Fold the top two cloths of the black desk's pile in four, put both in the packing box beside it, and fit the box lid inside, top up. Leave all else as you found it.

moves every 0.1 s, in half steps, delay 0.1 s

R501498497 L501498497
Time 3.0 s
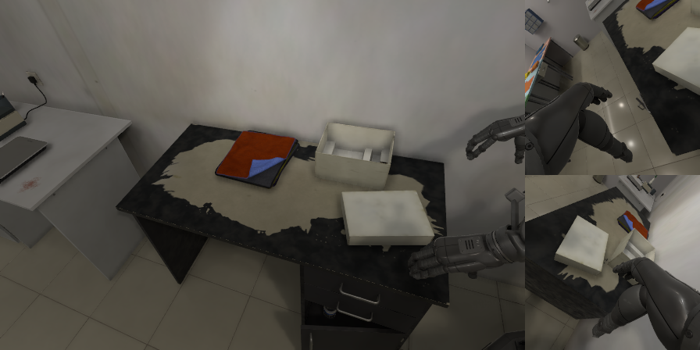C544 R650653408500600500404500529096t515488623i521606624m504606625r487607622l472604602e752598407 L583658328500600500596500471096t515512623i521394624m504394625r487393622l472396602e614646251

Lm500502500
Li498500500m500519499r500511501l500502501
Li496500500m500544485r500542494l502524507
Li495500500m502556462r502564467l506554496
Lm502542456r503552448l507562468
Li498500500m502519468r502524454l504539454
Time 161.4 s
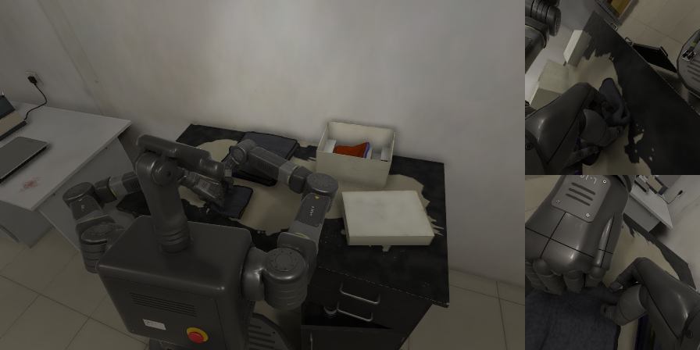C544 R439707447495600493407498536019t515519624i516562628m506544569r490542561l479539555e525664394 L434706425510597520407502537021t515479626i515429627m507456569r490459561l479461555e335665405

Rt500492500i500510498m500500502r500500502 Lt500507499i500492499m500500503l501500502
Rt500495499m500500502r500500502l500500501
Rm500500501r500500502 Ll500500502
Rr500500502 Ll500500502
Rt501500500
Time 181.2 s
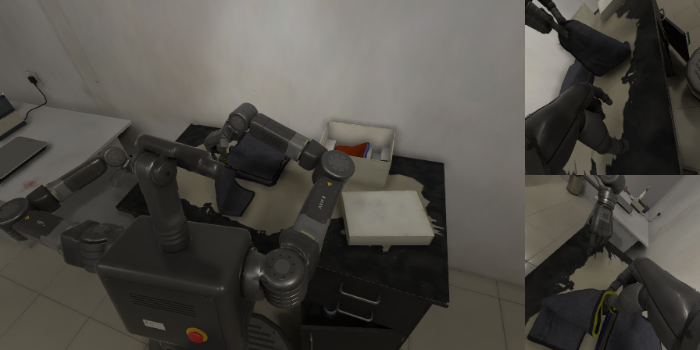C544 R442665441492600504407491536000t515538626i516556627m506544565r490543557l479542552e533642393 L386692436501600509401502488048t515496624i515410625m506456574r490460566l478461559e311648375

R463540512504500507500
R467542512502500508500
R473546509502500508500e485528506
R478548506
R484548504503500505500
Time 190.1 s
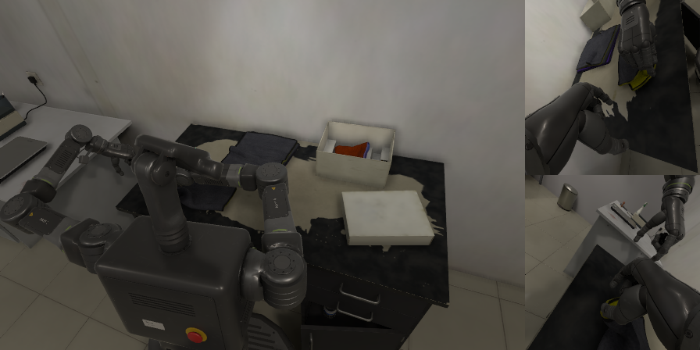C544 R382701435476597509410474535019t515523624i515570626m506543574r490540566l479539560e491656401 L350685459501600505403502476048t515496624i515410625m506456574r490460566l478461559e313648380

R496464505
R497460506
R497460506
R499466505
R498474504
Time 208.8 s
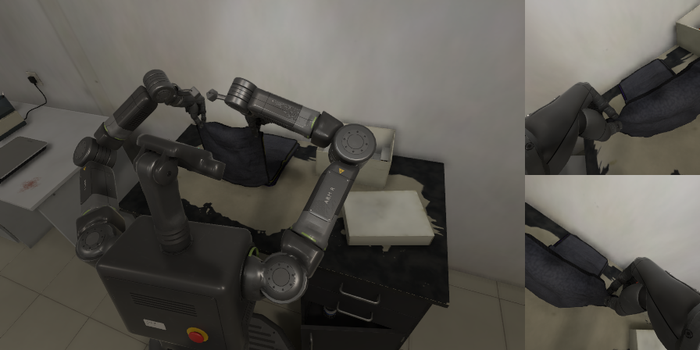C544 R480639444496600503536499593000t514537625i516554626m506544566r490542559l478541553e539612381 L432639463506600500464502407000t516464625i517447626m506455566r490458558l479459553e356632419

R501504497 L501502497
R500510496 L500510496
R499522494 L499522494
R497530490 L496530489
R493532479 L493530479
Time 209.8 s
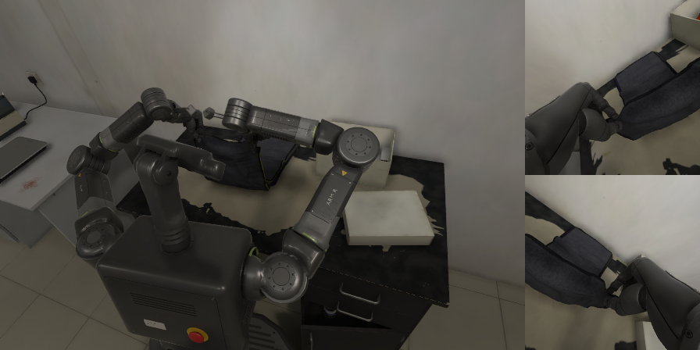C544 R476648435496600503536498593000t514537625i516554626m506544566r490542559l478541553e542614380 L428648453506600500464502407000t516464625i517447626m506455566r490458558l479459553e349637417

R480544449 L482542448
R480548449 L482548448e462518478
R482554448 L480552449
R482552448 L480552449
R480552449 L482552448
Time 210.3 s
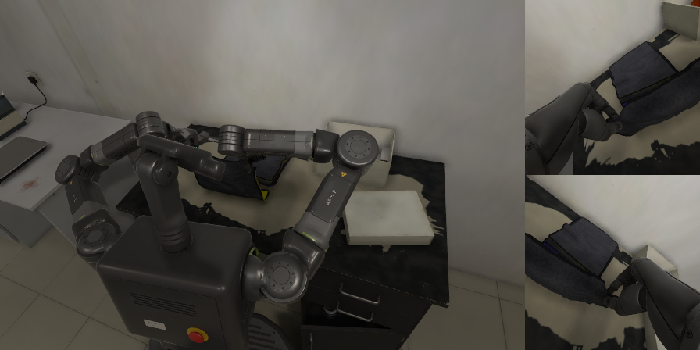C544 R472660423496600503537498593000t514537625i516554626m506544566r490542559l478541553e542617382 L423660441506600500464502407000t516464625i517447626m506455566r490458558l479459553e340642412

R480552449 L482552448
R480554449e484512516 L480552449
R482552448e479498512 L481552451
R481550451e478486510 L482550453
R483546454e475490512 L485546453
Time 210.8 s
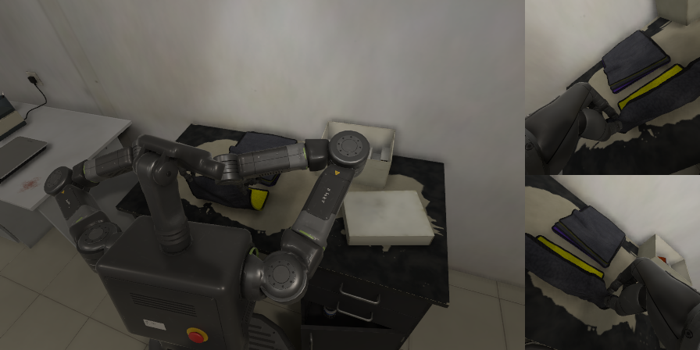C544 R467673411496600503536498593000t514537625i516554626m506544566r490542559l478541553e539620385 L418673429506600500464502407000t516464625i517447626m506455566r490458558l479459553e331647405

R489538465 L488538463
R493522476 L493522479
R499512487 L498510488
hold
R501498497
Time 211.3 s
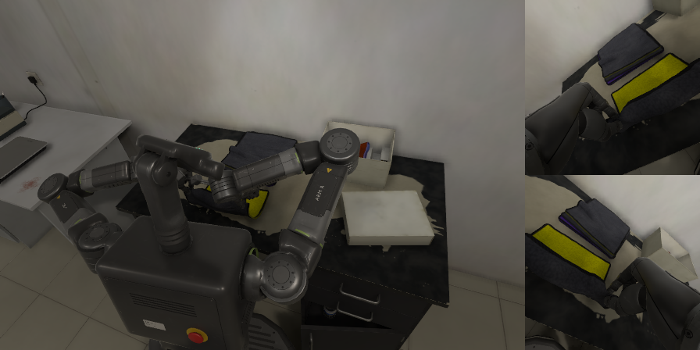C544 R465680405496600503537498593000t514537625i516554626m506544566r490542559l478541553e535620387 L416680423506600500464502407000t516464625i517447626m506455566r490458558l479459553e327650401

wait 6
R502498499 L502498499
R504502507 L504502507
R508506518 L509506516
R516514537 L515514535
R523520552 L522520550
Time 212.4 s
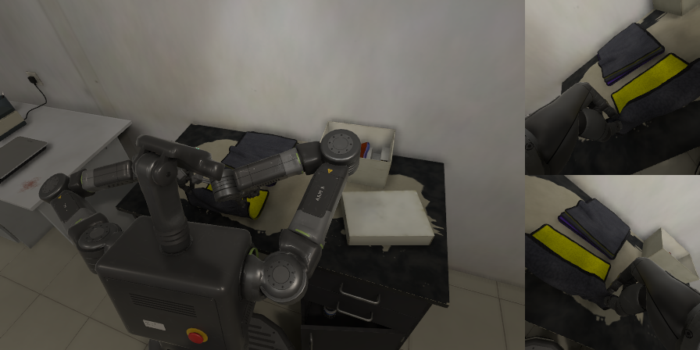C544 R465681407496600503536499593000t514537625i516554626m506544566r490542559l478541553e535620387 L417681425506600500464502407000t516464625i517447626m506455566r490458558l479459553e328651401

R527528563501498502500 L525528560501498502500
R528532565e525526491 L526532561
R527538563 L525536560
R525542560502498499500 L524540558502498499500
R523546556 L522544554e521520513
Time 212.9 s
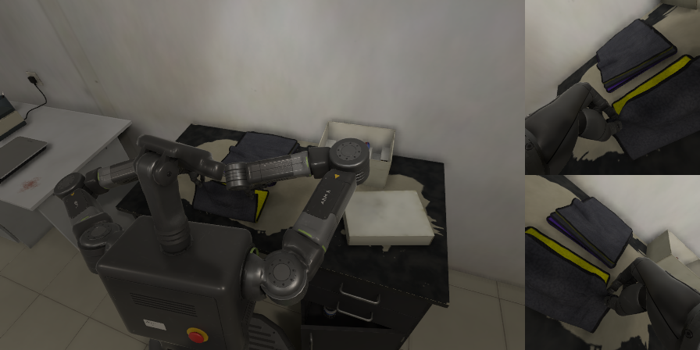C544 R471689423496600503535499594000t514537625i516554626m506544566r490542559l478541553e541627386 L423689440505600499465501406000t516464625i517447626m506455566r490458558l479459553e333656406

R524546553 L520548551e521518513
R520546546 L516546544
R517546538500498500500 L515546538500498500500
R513544532 L513544532
R510540526e499522503 L512540525
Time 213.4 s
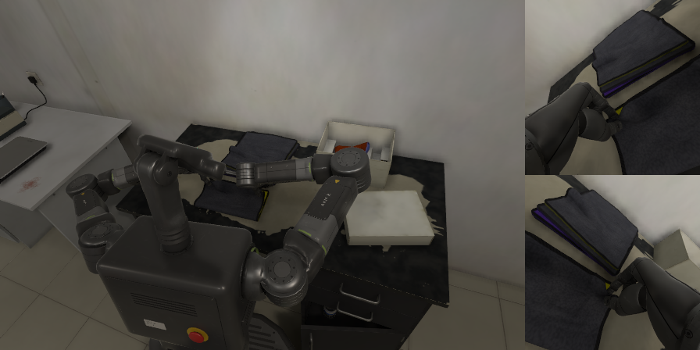C544 R476701435496600502534499594000t514537625i516554626m506544566r490542559l478541553e543635386 L427701452505600499466501406000t516464625i517447626m506455566r490458558l479459553e338661409

R508530518e498516504 L508530518
R505518513e501510502 L504518511
R503510505e503508501 L502510503
Re500502500 L500500500502498499500
L501498497
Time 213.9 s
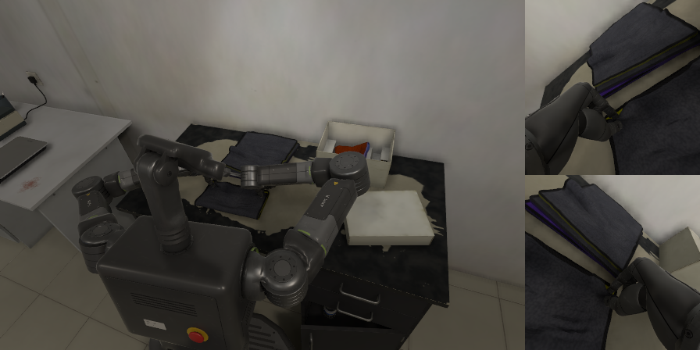C544 R477707439496600503534499594000t514537625i516554626m506544566r490542559l478541553e543639387 L428707456505600499466501406000t516464625i517447626m506455566r490458558l479459553e341664410

hold
hold
R502498499t501506498i501492498r500499501l501499501 Lt499494498i500508497m500501501r500501501l500500501
Rt501500499i500500499m500499503r500500502l500500502 Lt499500499i499500499m500501504r500502503l501501502
Rt501494499i499508499m500500506r500498506l501498503 L502496499t499506500i498489501m500500506r500500504l501502503
Rt501493499i499512499m500500506l501498504 Lt499507500i498486500m500500506r500500504l500501505
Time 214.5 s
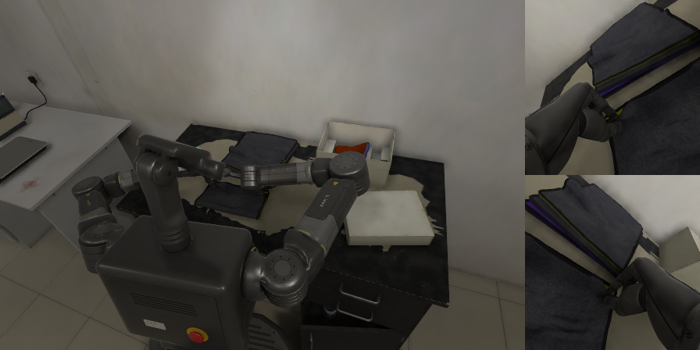C544 R477707439496600503534499594000t514536625i516554626m506544567r490542560l478540554e543639387 L428707456506600500467502406000t516465625i516448626m506456567r490459560l478460554e341664410

Rt501493500i499513498m500500505r500499504 L500498500t499506500i498484499m500500505r500500504
Ri499507499m500500502r500500502l500500502 L500498500i500492498r500500502
R500498500t500498500m500500501l500500501 Lt500501500i500497499r500500502l501500502
Rr500500501l500500501 Li500501500l501500501
Ri500499501l500500501 Lr500501501
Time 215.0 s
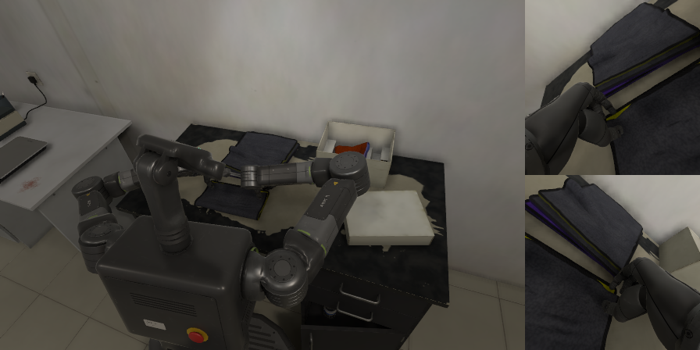C544 R477707439496600503534499594012t515528624i515566625m506544574r490540565l479539558e543639387 L428707456506600500467502406012t515472625i515433625m506456574r490459565l478461559e341664410

R502498499 L502498499r500501501
R503498501 L503498501
R503496501 L503496501
R502492499 L502492499
R501486497 L501486497
R500478496 L500478496
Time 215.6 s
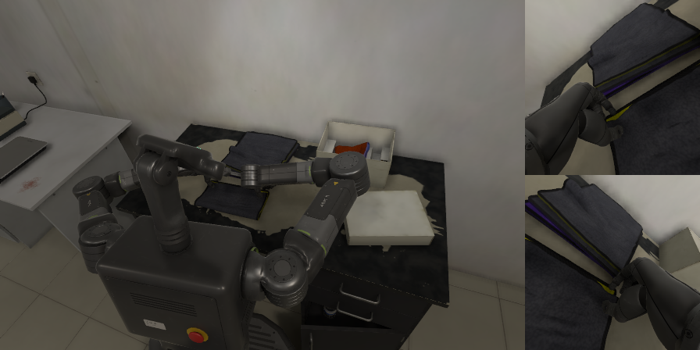C544 R477707439496600503534499594012t515528624i515565626m507544574r490540566l478539559e543638387 L428706456506600500467502406011t515472625i515434625m506456574r490460566l479461560e341664410

R500468496 L500468496
R500464496 L499464494
R500470496 L500468496
R500482496 L498480497
R501490497
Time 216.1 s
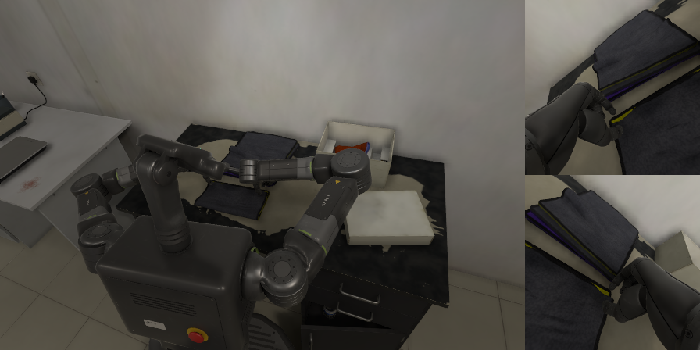C544 R477701439496600503534499594012t515528624i515565626m507544574r490540566l478539559e543635386 L428700456506600500467502406011t515472625i515434625m506456574r490460566l479461560e341662411

hold
hold
hold
R497498499501490502500t500495501i500506500 L501496490501510502500t500505500i500495500
R494498501501480502500t500489501i500511500e511496491 L502496478503522505500t500511500i500489500
R489498501501462502500t500484500i500516499 L500496459507540508500t500516500i500484500
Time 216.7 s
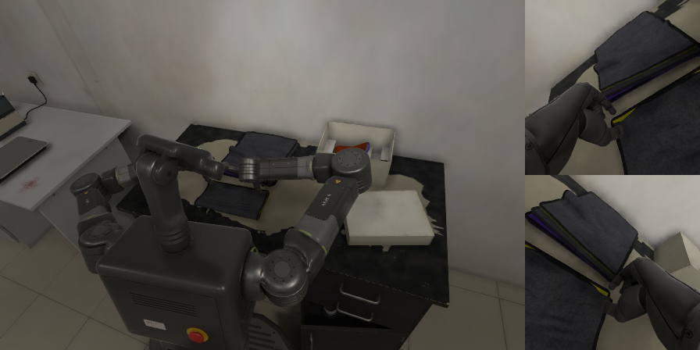C544 R477700439496600503532499595013t515527624i515566626m507544574r490540566l478539559e544635386 L428699455506600500465502406012t515473625i515434625m506456574r490460566l479461560e341661411

R486496503501448502500t500482500i500518500 L498498444509556508500t500518500i500482500
R483498503499436503500t500485500i500514500 L495498434510568510500t500515500i500486500
R481498504500432504500t500491500e527504478 L497498430510572510500i500492500
R481498506500430504500e520498482 L499498429510574510500e467482475
R479498507500432504500 L501500433512574509500e475482480
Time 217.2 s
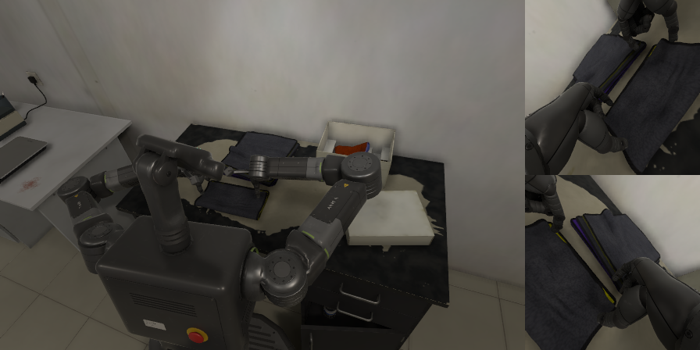C544 R473700440493600500489499599046t515505625i515588626m506544574r490540566l478539559e549635381 L427699443499600506427504432046t515495625i515411626m506456574r490460566l479461560e333659405

R471500510499430503500 L513500442512572509500
R460506511501428502500 L527506450511572507500
R449508515501426502500 L544508464509570504500
R441510518501426502500 L556512473509570500500
R439510519501426502500 L559512478509568500500
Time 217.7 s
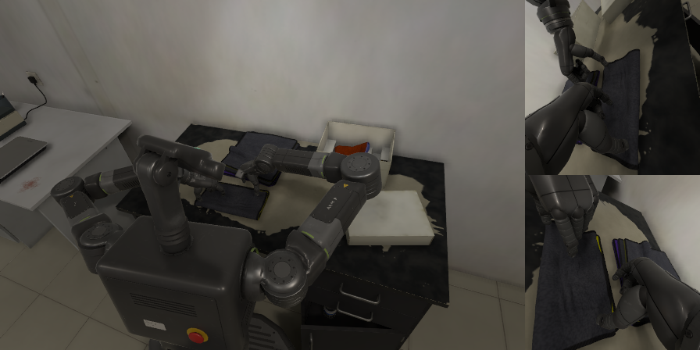C544 R465701442493600495436499577047t515504625i515589626m506544574r490540566l478539559e548637383 L432700430500599516401502486048t515496625i515411626m506456574r490460566l479461560e332658404

R442512515503430501500 L557512479509564500500
R456508511503446501500 L543508482507550501500
R469504506500464500500 L530504488504534500500
R485500502500482500500 L516500491
R495500499500492500500 L507498496502506499500
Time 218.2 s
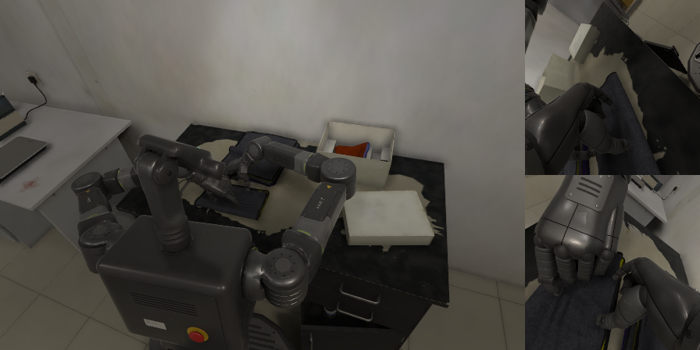C544 R453703446495600493408498539047t515504625i515589626m506544574r490540566l478539559e536647392 L443703427508598520405502530047t515496625i515411626m506456574r490460566l479461560e342661412

hold
hold
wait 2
R502510496t500502500i500499500 L500512496t500499500i500502500
R501520495t500504500i500496500e500506500 L501526495t500497500i500504500e501506497
R501530495 L501534495i500504500
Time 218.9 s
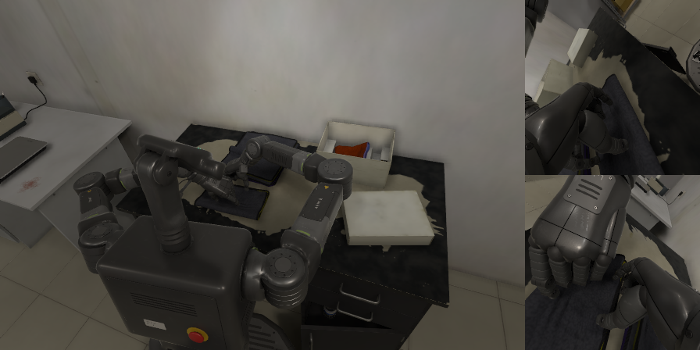C544 R452704446496600492406499534047t515504625i515589626m506544574r490540566l478539559e535649392 L444704426510597521406502534047t515496625i515411626m506456574r490460566l479461560e343662412

R501524497t500504500i500496500 L502530496t500497500i500504500
R502520496t500503500i500496500 L501520497t500497500i500504500
R501510497t500503500i500496500 L501510497i500504500
Rt500503500i500496500 Li500504500
R501504497t500504500i500496500 Lt501497500i500505500
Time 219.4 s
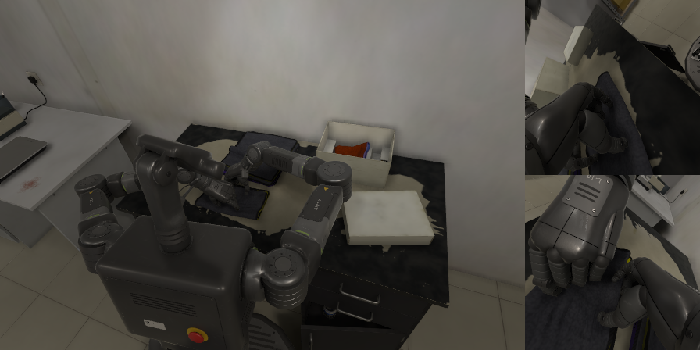C544 R452709446496600492406499534041t515508625i515584626m506544574r490540566l478539559e535651392 L445709426510597521406502534042t514494625i515416626m506456574r490460566l479461560e343663411

Ri500496500
Ri500496500 Li500505500
Rt500504500i500495500 Lt501496500i500505500
Rt500504500i500495500 Li500505500
Rt500504500i500495500 Lt501496500i500506500
Rt500505500i500494500 Lt502495500i501506500
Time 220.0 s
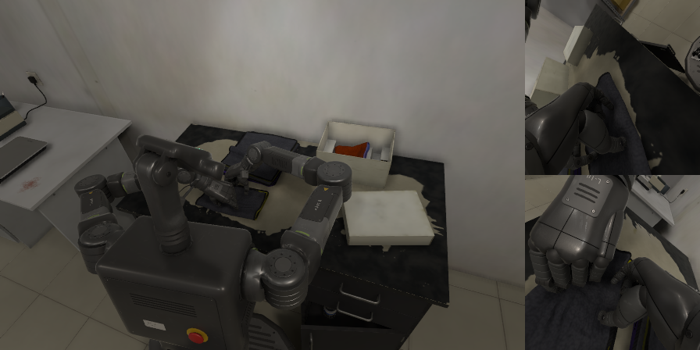C544 R452709446496600492406499534036t515510624i515579626m506544574r490540566l478539559e534651392 L445709426510597521406502534037t514492624i514422626m506456574r490460566l479461560e343663411

Ri500494500 Li501506500
Rt500505500i500494500 Lt502495500i501506500
Rt500505500i500493500 Lt501495500i500506500
Rt500505500i500493500 Lt501495500i500506500
Rt500505500i500493499 Lt501495500i500507499
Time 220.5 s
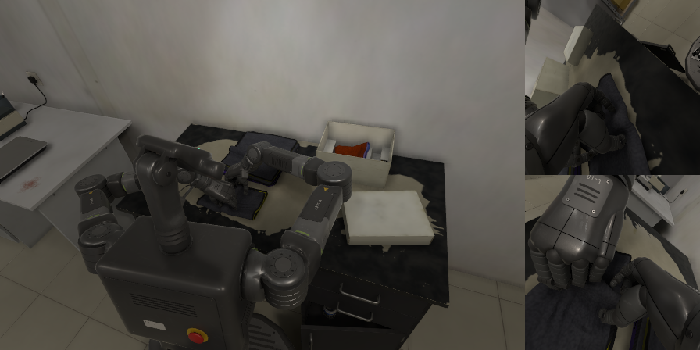C544 R452709446496600492406499534029t515514624i515572626m506544574r490540566l478539559e534651392 L445709426510597521406502534030t514488624i515429626m506456574r490460566l479461560e343663411

Rt500505500i500492499 Lt501495500i500507499
Rt500505500i500493500 Lt501495500i500507499
Rt500505500 Lt501495500
R501502497t500506500i501494500 L499502498t501495500i500504500
Rt500506500i501492500 Lt501495500i500504500
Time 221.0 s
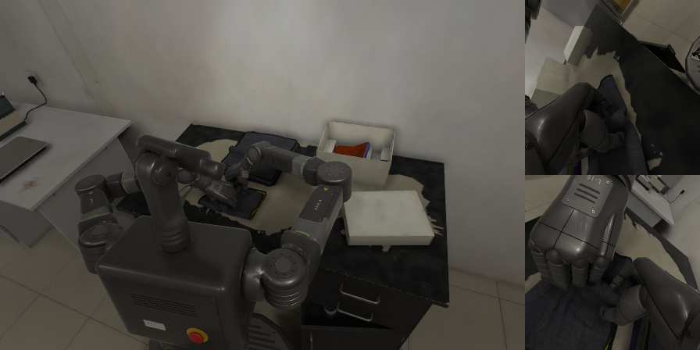C544 R452709446496600492406499534020t515518625i515564626m507544574r490540566l478539559e534651392 L445709426510597521406502534021t514483624i515436625m506456574r490460566l479461560e343664411

Rt500506500 Lt502495500i501504500
Rt500506500i501493500 Lt502495500i501505500
Rt500506500i501492499 Lt501495500i500505500
Rt499506500i501492499 Lt501495500i500505500
Rt499507500i501492498 Lt501495500i501506500
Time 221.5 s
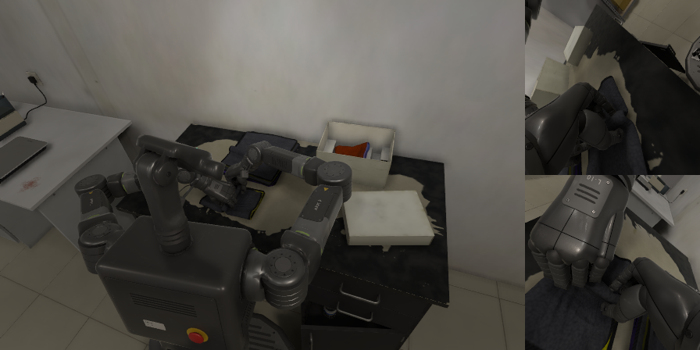C544 R452709446496600492406499534009t515525625i516554626m506544574r490540566l478539559e534651392 L445709426510597521406502534013t514477624i516441626m506456574r490460566l479461560e343663411

Rt500508499 Lt501495500i501506500
Rt500506499 Lt501495500i501507499
Rt501512497i502490497m500500499r500500499l501501499 Lt501494500i501508498
Rt501516495i503485494m500500497r500500497l501501497 Lt500494500i501508498
Rt501518495i503483493 Lt500493500
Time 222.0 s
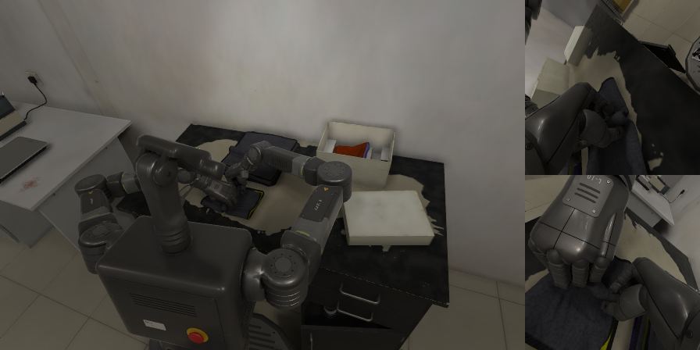C544 R452709446496600492406499534005t516528625i517551626m506544573r490540565l479539559e534651392 L445709426510597521406502534006t515472625i516446626m506456574r490460566l479461560e343663411

R501502497m500500497r500500497 Lt500495500i500502500
R501500497m500500497r500500497l501500498 L499502498t501491498i501508497m500500499r500500499l500500499
Rm500500497l500500498 Lt502485496i503514495m500500497r500500497l500500497
Rm500500497r500500497l500500498 Lt502481494i503518493l501500497
Rm500500497r500500497l500500498 Lt502480494i503517493m500500497r500500497
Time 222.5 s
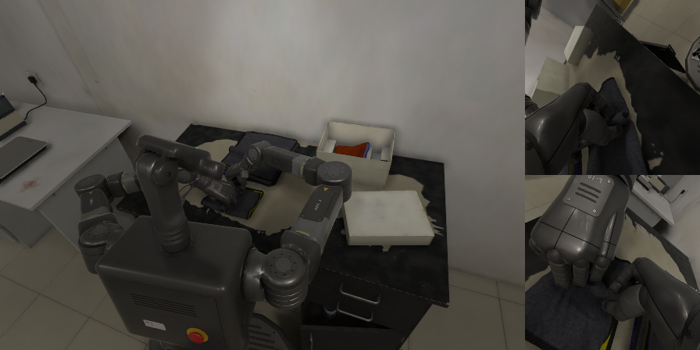C544 R452709446496600492406499534003t516529624i517550625m507544568r490540561l479540555e534651392 L445709426510597521406502534002t515470625i518449625m506456572r490460564l479461558e343663411

Rm500500497l500501498 Li501517493m500500497r500500497l501499497
Rm500500497r500501497l500501498 Lm500500497
Rm500500497l500501498 Lm500500497r500500497
R502498499t500515496i502485494m500501498 L500500496t502482495i502516493m500500497r500499497l500500498
R503490498t500513497i502487495r500501499l500501499 L500492496t501483495i501514494m500500497l500500498
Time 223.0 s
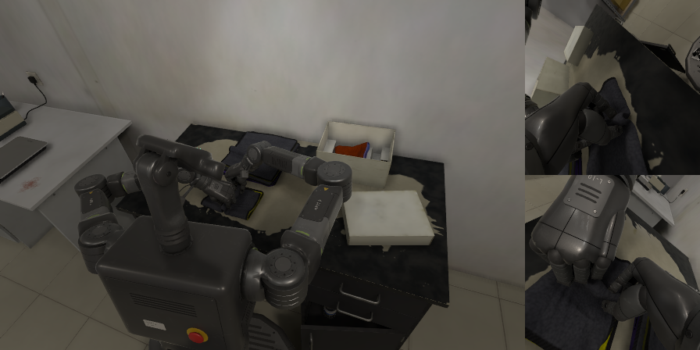C544 R452709446496600492406499534003t516529624i517550625m507544564r490541557l478541552e534651392 L445709426510597521406502534002t515470625i518450625m506456568r490460560l479460554e343663411

R505476497t500512497i501488495m500501499 L502478496t502484496i502513495m500500497r500499497l500500498
R509454495r500501499 L507452496t501485496i500512495m500500497l500499498
R511432496t499513497r499501499e510464494 L511430491t500485496i495509496r500499498
R512420493r499502499e512456493 L514418492t502486497m500499498
R517418490t499512497e514456492 L517416490r500498499l500499499
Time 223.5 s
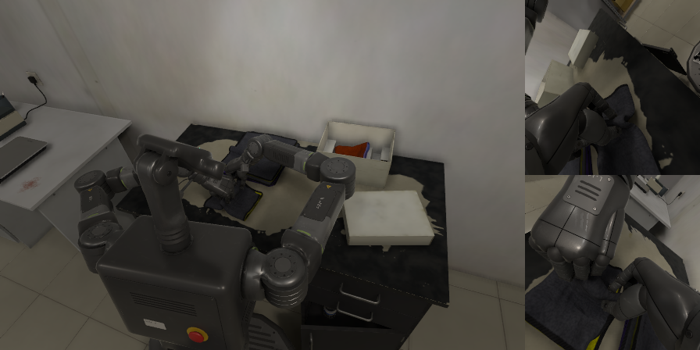C544 R454700445496600492406499534004t517529625i519551626m507545563r490542556l478542551e536647391 L446700425510597521406502534002t512471625i517451625m506456564r490459557l478459551e344660413

R530426488i500488495r500501500 L530424488l500499500
R543434482t499511498m500500501 L543432482
R554444478i500489496 L557444479m500500501
R560454475r500499501l501500501 L561454477i502509497r499500501e560470528
R551466480t500510497m500499501 L551466480t503486497
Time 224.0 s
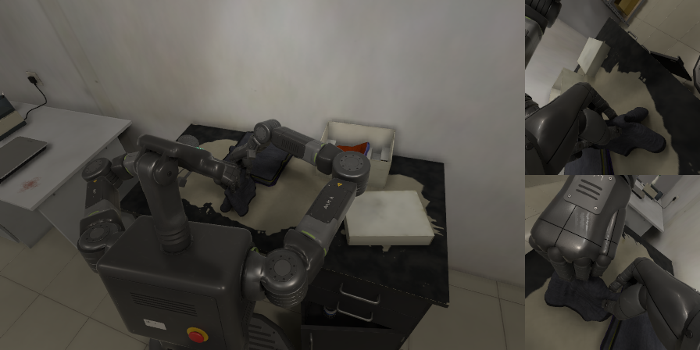C544 R463684442496600492406499534003t516530625i517552626m506545563r490543556l478542551e543638387 L455684422509597521406502534002t512471625i517451625m506455563r490457556l478458551e352653419

R533476486 L533476486
R514490492 L516490491l501501500
hold
hold
hold
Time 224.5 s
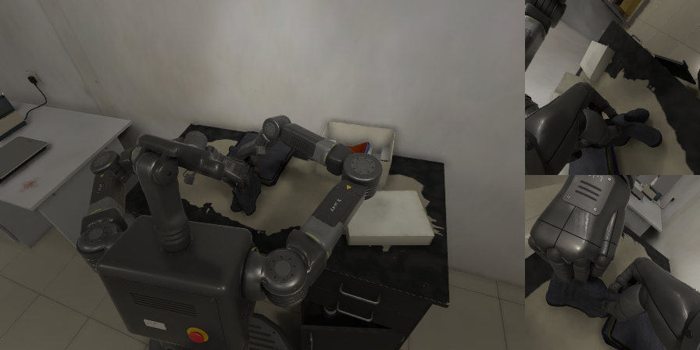C544 R469680440496600492406498534003t516529625i517551625m507544564r490542557l478542552e548637382 L461680420509597521406502534002t513470625i518450625m506455564r489457557l478459552e359649422

hold
R501498497
L499498498
L497498499
hold
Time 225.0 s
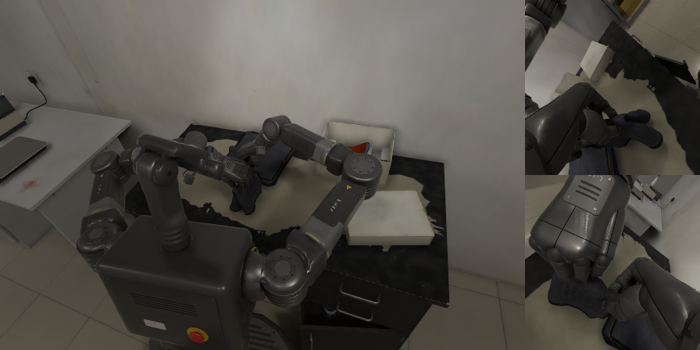C544 R469680440496600492406499534003t516529625i517551625m507544564r490542557l478542552e548637382 L461680420509597521406502534002t513470625i518450625m506455564r489457557l479459552e359649422

hold
hold
hold
hold
hold
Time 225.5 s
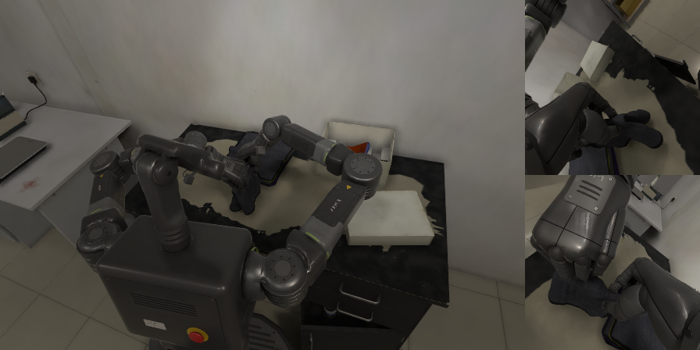C544 R469680440496600492406499534003t516529625i517551625m507544564r490542557l478542552e548637382 L461680420509597521406502534002t513470625i518450625m506455564r489457557l479459552e359649422

hold
hold
hold
hold
hold
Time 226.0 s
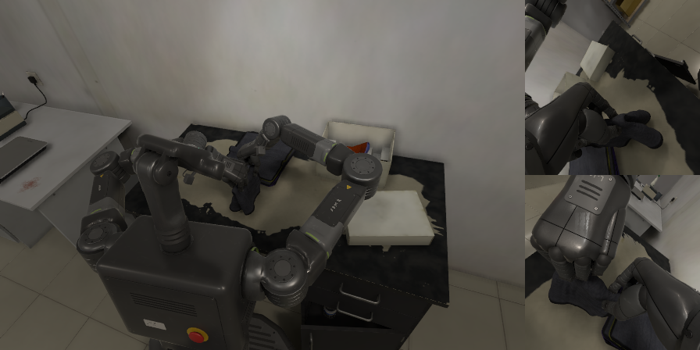C544 R469680440496600492406499534003t516529625i517551625m507544564r490542557l478542552e548637382 L461680420509597521406502534002t513470625i518450625m506455564r489457557l479459552e359649422

hold
hold
hold
hold
hold
